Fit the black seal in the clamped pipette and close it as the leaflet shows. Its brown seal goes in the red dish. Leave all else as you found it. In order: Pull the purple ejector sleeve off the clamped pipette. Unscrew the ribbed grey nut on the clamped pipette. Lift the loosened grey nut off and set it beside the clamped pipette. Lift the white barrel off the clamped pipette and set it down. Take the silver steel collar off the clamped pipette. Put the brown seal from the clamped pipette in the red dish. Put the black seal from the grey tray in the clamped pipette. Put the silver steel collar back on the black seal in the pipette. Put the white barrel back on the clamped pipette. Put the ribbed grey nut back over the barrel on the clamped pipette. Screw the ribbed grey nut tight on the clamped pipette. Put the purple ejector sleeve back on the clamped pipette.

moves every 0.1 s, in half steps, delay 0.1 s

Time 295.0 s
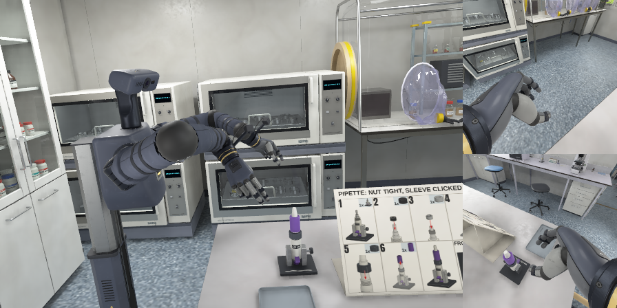C515 R514598490549587508513502401049t515515624i524579626m506579625r490540566l479539559e466540438 L543604601554582481467500406032t515486625i515421626m506456574r491459566l479461559e473562657

hold
hold
hold
hold
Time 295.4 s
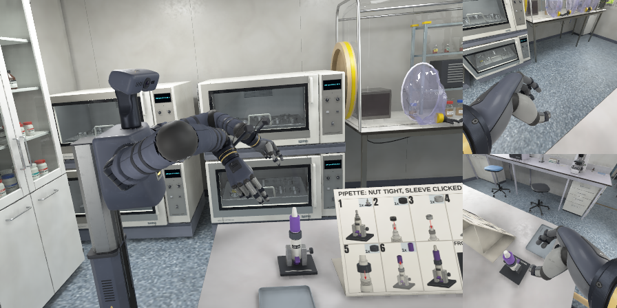C515 R514598490549587508513502401049t515515624i524579626m506579625r490540566l479539559e466540438 L543604601554582481467500406032t515486625i515421626m506456574r491459566l479461559e473562657

hold
hold
hold
hold
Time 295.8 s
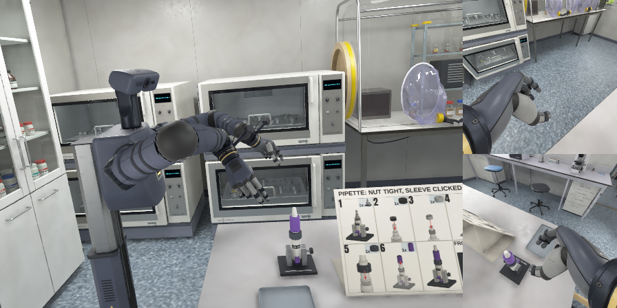C515 R514598490549587508513502401049t515515624i524579626m506579625r490540566l479539559e466540438 L543604601554582481467500406032t515486625i515421626m506456574r491459566l479461559e473562657

done
